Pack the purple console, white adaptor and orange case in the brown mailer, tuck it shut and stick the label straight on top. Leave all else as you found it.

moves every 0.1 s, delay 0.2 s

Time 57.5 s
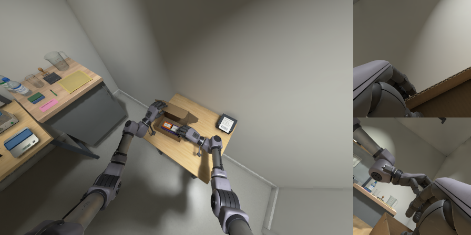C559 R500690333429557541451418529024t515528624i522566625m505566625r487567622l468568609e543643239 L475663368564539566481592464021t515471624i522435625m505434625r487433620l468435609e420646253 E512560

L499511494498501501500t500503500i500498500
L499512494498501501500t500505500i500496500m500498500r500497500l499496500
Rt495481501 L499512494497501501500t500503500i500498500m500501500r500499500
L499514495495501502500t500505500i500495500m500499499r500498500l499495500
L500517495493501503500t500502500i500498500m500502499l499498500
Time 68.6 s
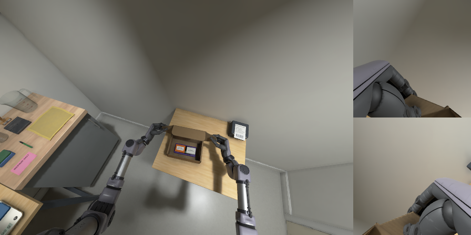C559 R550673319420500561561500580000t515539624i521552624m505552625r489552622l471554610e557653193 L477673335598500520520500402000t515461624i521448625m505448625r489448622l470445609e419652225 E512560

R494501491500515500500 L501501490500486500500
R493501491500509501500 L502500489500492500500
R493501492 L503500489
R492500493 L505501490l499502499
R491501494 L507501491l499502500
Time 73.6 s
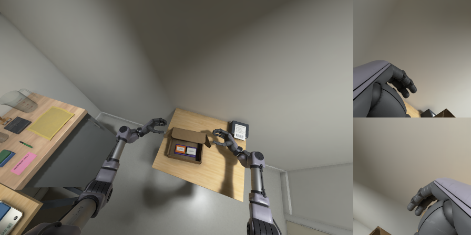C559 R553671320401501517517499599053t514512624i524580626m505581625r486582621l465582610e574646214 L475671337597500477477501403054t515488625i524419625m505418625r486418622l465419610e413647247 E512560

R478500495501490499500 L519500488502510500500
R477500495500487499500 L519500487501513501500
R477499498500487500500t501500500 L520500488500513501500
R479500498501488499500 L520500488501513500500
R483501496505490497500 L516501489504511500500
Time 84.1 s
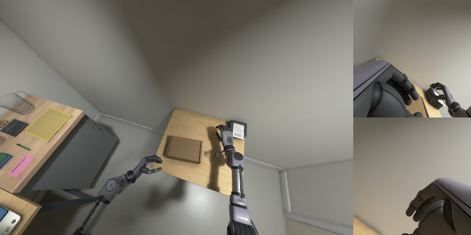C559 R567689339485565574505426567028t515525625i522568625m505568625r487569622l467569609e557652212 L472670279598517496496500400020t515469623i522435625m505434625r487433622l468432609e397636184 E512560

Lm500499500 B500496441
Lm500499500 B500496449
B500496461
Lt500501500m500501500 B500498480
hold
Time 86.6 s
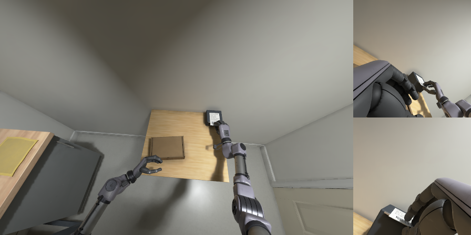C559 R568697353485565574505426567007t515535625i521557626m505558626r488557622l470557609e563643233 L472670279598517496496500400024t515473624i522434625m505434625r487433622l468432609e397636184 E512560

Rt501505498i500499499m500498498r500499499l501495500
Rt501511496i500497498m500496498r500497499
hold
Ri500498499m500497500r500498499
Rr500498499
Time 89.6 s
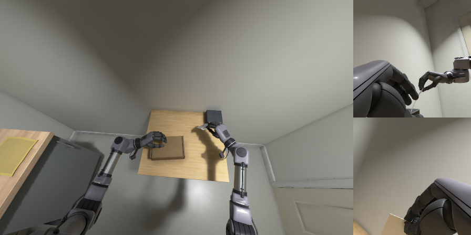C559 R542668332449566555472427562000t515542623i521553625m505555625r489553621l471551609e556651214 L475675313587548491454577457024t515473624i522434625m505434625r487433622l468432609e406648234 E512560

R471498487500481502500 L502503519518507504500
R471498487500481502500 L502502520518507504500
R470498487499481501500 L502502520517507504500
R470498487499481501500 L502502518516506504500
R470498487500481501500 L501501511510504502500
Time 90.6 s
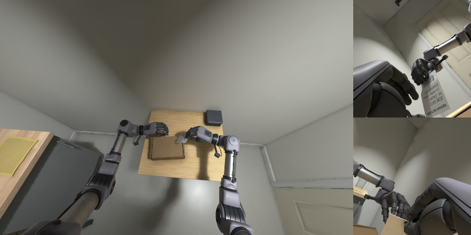C559 R510666316424564509441426533000t515542623i521553625m505555625r489553621l471551609e546648228 L476677327582557500443582500024t515473624i522434625m505434625r487433622l468432609e414644254 E512560

Rt501505498
Rt501505499i499493498
Rm500497499 L500500500
Rt501506498i500494497
R500499501 L500500500
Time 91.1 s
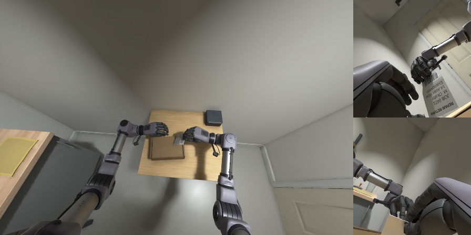C559 R508666315424564506440426531000t515541624i521552625m505554625r489553621l471551609e545648229 L476677327582557500443582500024t515473624i522434625m505434625r487433622l468432609e414644254 E512560

R499499501
L499500500
hold
hold
hold
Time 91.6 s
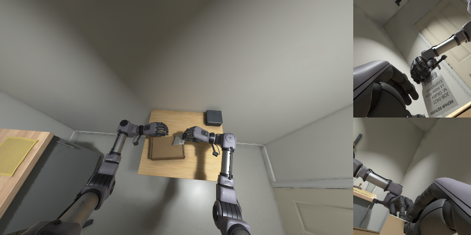C559 R508666315424564506440426531000t515541624i521552624m505554625r489553621l471551609e544648229 L476677326582557500443582500024t515473624i522434625m505434625r487433622l468432609e414644254 E512560

B500499504
B500495516
B500489532
B499484547
B499481557
B500478565
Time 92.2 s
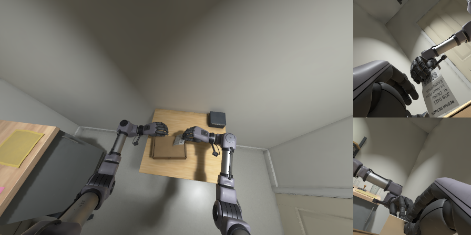C559 R508666315424564506440426531000t515541624i521552624m505554625r489553621l471551609e544648228 L476677327582557500443582500024t515473624i522434625m505434625r487433622l468432609e415644256 E512560

B500478568
L501500501 B500478567
B500481559
B500484549
B500489533
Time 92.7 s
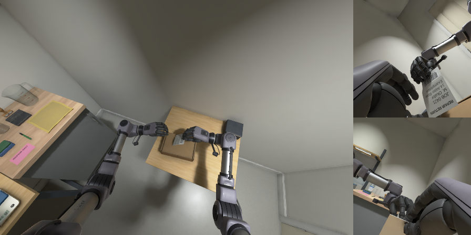C559 R508666315424564506440426531000t515541624i521552624m505554625r489553621l471551609e544648229 L476677327582557500443582500024t515473624i522434625m505434625r487433622l468432609e414644254 E512560

B500494517
hold
hold
hold
hold
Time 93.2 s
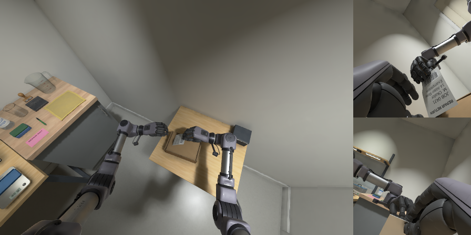C559 R508666315424564506440426531000t515541624i521552624m505554625r489553621l471551609e544648229 L476677327582557500443582500024t515473624i522434625m505434625r487433622l468432609e414644254 E512560

R500502500 L501501499
R500510499500501500500 L508503497
R501519498501502500500 L515506495
R504523496501503500500 L519507493
R506522496500503500500 L520507493
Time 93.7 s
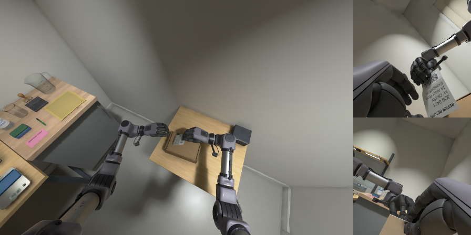C559 R508670315424564508441426531000t515541624i521552624m505554625r489553621l471551609e545648229 L479678325582557500443582500024t515473624i522434625m505434625r487433622l468432609e417645253 E512560

R509519495 L519508493
R513517495 L518507493
R515518495 L518507493
R513519496 L519507493
R510520496 L519507494
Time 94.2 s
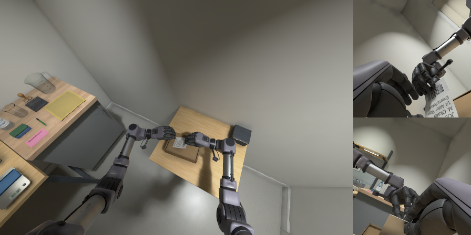C559 R514682312424564510442426533000t515541624i521552624m505554625r489553621l471551609e549648227 L491682321582557500443582500024t515473624i522434625m505434625r487433622l468432609e424648250 E512560

R508518497t501504499i500495499 L517509494500501500500
R505511498t500501500i500498500m500499500 L511515495
Rt500499500i500500499m500501500 L506520498
Ri500501500r500501500l500501500 L502518500
Rt500502500i500499500m500499500r500499500l500499500 L501514500
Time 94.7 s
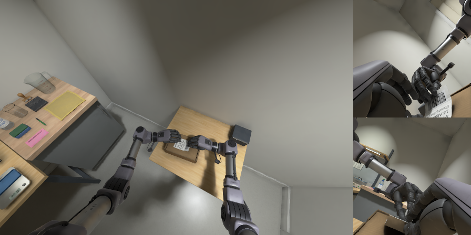C559 R517688311424564510442426533000t515540624i521552625m505554625r489553621l471551609e553647228 L497689319582557499443582500024t515473624i522434625m505434625r487433622l468432609e431648251 E512560

Rt500501500i500499500m500499500r500501500l500501500 L500508499500500501500
Rt500499500i500502500m500502500r500502500l500502500 Lt499507502
Rt500495499i501507499m500506499r499506500l499505500 L501503498t498510502
Rt500490500i501510500m500509500r499509500l499507500 Lt498512503
R500500500t501488499l498510500 Lt498514503
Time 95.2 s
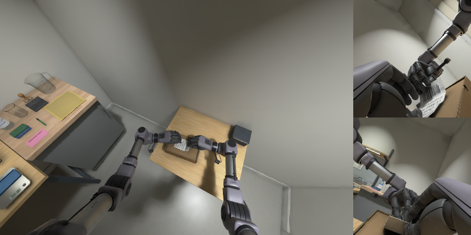C559 R517688311424564510442426533002t515539624i521555625m505557625r488556621l471553609e553647228 L497692319582557499443582500016t516465622i522434625m505434625r487433622l468432609e431647253 E512560

Rt501490500 Lt498515503
Rr500502501l499506500 Lt498517503
R501500499 Lt498518503
R506499497 Lt497519502
R512499494t501500501 Lt497520502
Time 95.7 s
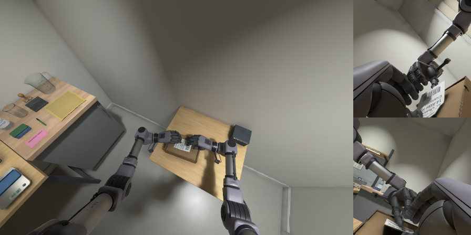C559 R517688311424564510442426533022t514526624i522563625m505564625r488564622l468564609e553647229 L498692319582557499443582500017t516466623i522434625m505434625r487433622l468432609e431647253 E512560

R520499492t501501501 Lt497521502
R524498491t501500501i500503501m500502500r500502500l500502500 Lt496522503
R526498491t500501500 Lt496523503
R530500490i500503500m500502500r500503500l499503500 Lt496524502
R529501490t499500500i500502500m500502500 Lt496525502
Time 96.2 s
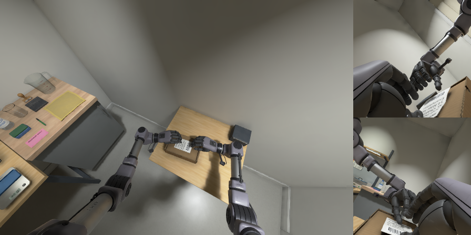C559 R529687307424564510441426533024t515527625i522566626m505565625r488566622l468566609e559647225 L498691319582557499443582500019t516468623i522434625m505434625r487433622l468432609e432647253 E512560

R523500492 Lt495525502
R513500495t500499500i500501500 Lt495526502
Lt495527502
Lt495528502
hold
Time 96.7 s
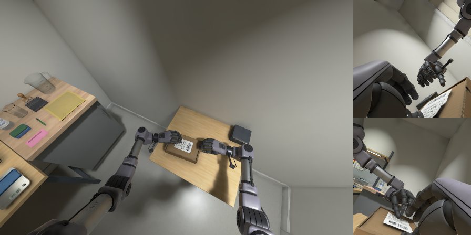C559 R537687305424564510442426533026t515526625i522567625m505567626r487567622l468568609e567646224 L498691319582557499443582500020t516469624i522434625m505434625r487433622l468432609e431648253 E512560

R499501500 Lt494529501
R498508500500498500500 L499505498t494529501
R497515500499496500500t500499500i500501500m500501500r500502500l500501500 L499504498t494530500
R494516501t500498500i500502500m500502500l500502500 L498503499t494530500
R493514502 L499502499
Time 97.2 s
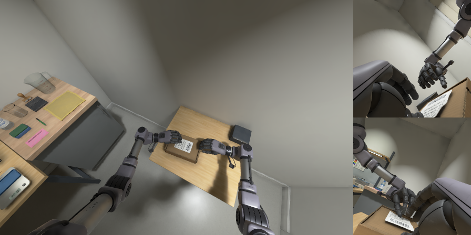C559 R536691305424564506441426532027t515526625i522568625m505568626r487568622l467569609e566645227 L498690319582557499443582500023t515472624i522434625m505434625r487433622l468432609e431648252 E512560

R494508501 L502503497t494528500
R497503501 L507504495
L514505493t495525500
L521506491t496523500
L524507490t498521501
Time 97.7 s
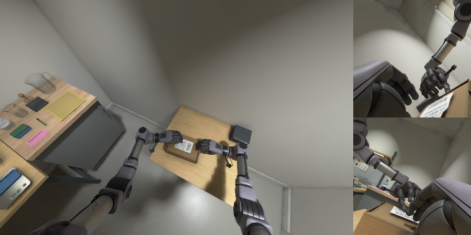C559 R534694306424564506440426531030t515524625i522569625m505569626r487569622l467570609e565644231 L502689318582558500442582501028t512477624i522434625m505434625r487433622l468432609e433649250 E512560

L523507489t500520501
L523507488t501519501
R502500498 L525508487t503519501
L524508488t504518501
L522507489t504517501
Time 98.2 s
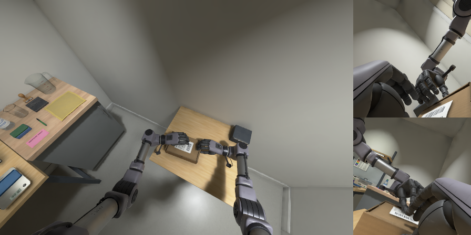C559 R534694305424564506440426531030t515524625i522569625m505569626r487569622l467570609e564644231 L513689314582558500442582501028t511477624i522434625m505434625r487433622l468432609e441650246 E512560

L519506490t504516501
L516506491t504515501
L510506493t503514502
Lt502513502
hold
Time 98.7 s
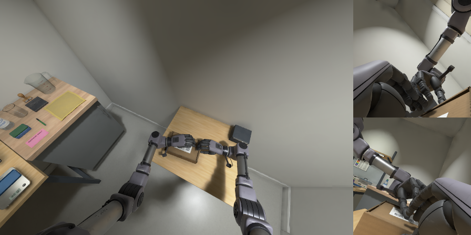C559 R534694305424564506440426531030t515524625i522569625m505569626r487569622l467570609e564644231 L520689311582558500442582501027t515476625i522434625m505434625r487433622l468432609e446649244 E512560

Lt501513501
Lt501513501
hold
R501501498 Lt501512501
Lt500512501
hold
Lt500512501
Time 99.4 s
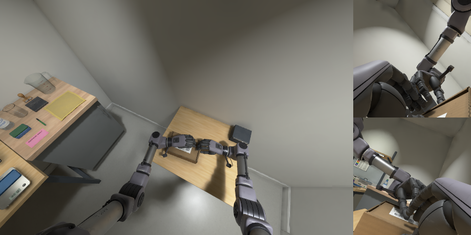C559 R534694305424564506440426531030t515524625i522569625m505569626r487569622l467570609e565644231 L520690311582557500443582501025t516474625i522434625m505434625r487433622l468432609e447649244 E512560

R501500499
Lt500511500
R507497497 L498497498
R517490493 L493484499
R521485491t500498500i500503500m500503500r500503500l499503500 L482475501t499510500i500497500m500497500r500497500l499498500
R516482493 L469476502t499498500
R510481496 L459480502t500495500i500495500m500495500r500495500l499495500
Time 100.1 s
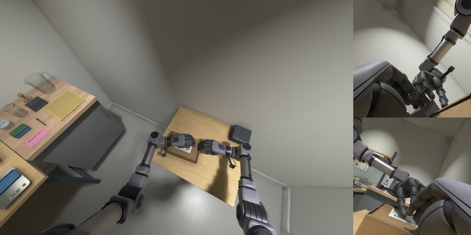C559 R541690303424565506440426532033t515523625i523571625m505571626r487571622l467571609e568644227 L515682311582558500442582500038t515485625i522432625m505432625r487432622l467431609e444651241 E512560

R507481497t500496500i500503500m500503500r500504500l499503500 L456483502t500494500
R508480497t500497500i500502500m500502500r500502500 L457483502t500499499i500495500m500495500r500495500l499495500
R509480497t500495500i500504500m500505500r500505500l499505500 L457484502
R509480497t500499500i500501500m500501500r500501500l500501500 L456484502t500502500
R509480498t500496500i500504500m500504500r500504500l499503500 L455484501t500503500i500497500m500497500r500497500l499497500
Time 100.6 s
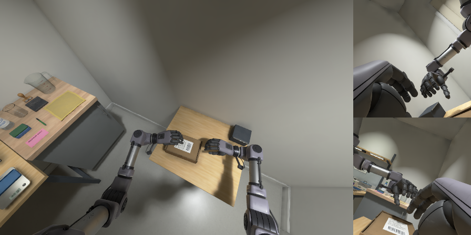C559 R545680301424565506440426532041t515519625i523575626m505575626r487575622l466576609e573645220 L494674312582558500442582500039t515480624i523426625m505426625r487426622l466425609e424651239 E512560

R509480497t500498500i500502500m500501500r500501500l500501500 L456483502t500503500i500497500m500497500r500497500l499497500
R508480497t500495500i500505500m500505500r500505500l499504500 L457484502t500504500i500496500m500496500r500496500l499496500
R506485498t500495500i500505500m500505500r500505500l499505500 L467488502i500497500m500497500
R503493499 L484495501
L497499500
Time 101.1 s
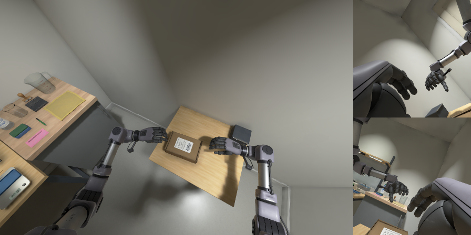C559 R550669300424565506440426532053t515513625i524581626m505581626r486581622l465582609e579644216 L470665313582558500442582500049t515485624i523421625m505421625r486421622l465421609e401645240 E512560

R501500500
hold
hold
hold
R499500501
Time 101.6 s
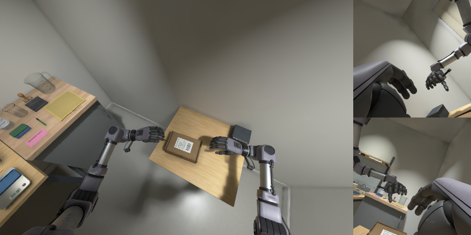C559 R550669300424564506440426532055t515512625i524582626m505582626r486582622l464583609e579643216 L470665313582557499443582500049t515485624i523421625m505421625r486421622l465420609e400645240 E512560

hold
R500500501
hold
hold
hold
hold
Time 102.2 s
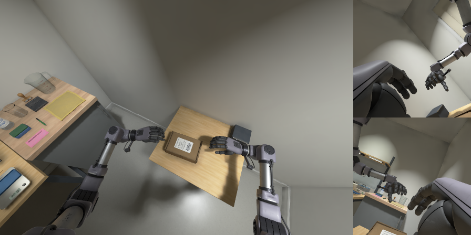C559 R550669300424564506440426532055t515512625i524582626m505582626r486582622l464583609e579643217 L470665313582557499443582500049t515485624i523421625m505421625r486421622l465420609e400645240 E512560

hold
hold
hold
hold
hold
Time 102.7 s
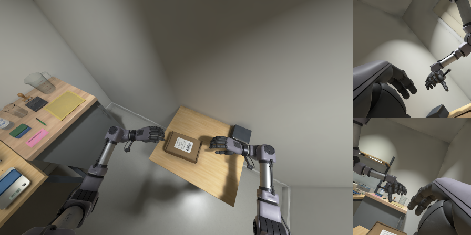C559 R550669300424564506440426532055t515512625i524582626m505582626r486582622l464583609e579643217 L470665313582557499443582500049t515485624i523421625m505421625r486421622l465420609e400645240 E512560

done
